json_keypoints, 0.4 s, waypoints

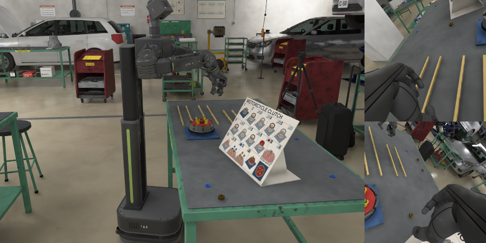R 453 -301 1138, 0 0 -100, 64 77 0, 15, tips 13 20 104, 13 58 105, 5 36 62, -8 34 55, -18 33 50. L 420 210 987, -15 -13 -98, -86 50 6, 20, tips 13 -16 90, 14 -62 91, 5 -37 62, -8 -34 56, -18 -33 50. Base. Camera 525 -1947 1504, -15 94 -31, 99 15 0
{"right": {"points": [453.1, -300.9, 1258.1, 442.0, -313.9, 1138.1, 464.1, -287.4, 1138.2], "thumb": [12.7, 20.1, 104.5], "index": [12.9, 58.2, 105.3], "middle": [5.0, 36.2, 62.4], "ring": [-8.2, 33.9, 55.1], "little": [-17.8, 32.6, 50.4]}, "left": {"points": [438.1, 225.0, 1104.9, 402.9, 219.8, 988.6, 437.7, 199.4, 986.0], "thumb": [13.4, -16.3, 90.4], "index": [13.7, -62.2, 91.5], "middle": [5.1, -36.6, 62.5], "ring": [-8.4, -33.5, 55.9], "little": [-18.1, -32.8, 50.4]}, "base": [0.0, 0.0, 0.000]}

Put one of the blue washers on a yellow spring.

{"right": {"points": [453.2, -301.1, 1258.0, 442.0, -314.1, 1138.0, 464.2, -287.4, 1138.1], "thumb": [13.2, 20.4, 104.4], "index": [12.8, 58.1, 105.2], "ring": [-8.2, 33.5, 55.3], "little": [-17.6, 32.7, 50.5]}, "left": {"points": [573.5, 296.1, 1047.4, 533.8, 277.3, 933.9, 573.9, 277.8, 927.1], "thumb": [13.5, -16.5, 90.0], "index": [13.7, -62.2, 91.3], "middle": [5.3, -36.2, 62.1], "ring": [-8.4, -33.4, 55.4], "little": [-17.8, -33.1, 50.0]}, "base": [-0.1, 0.1, 0.000]}
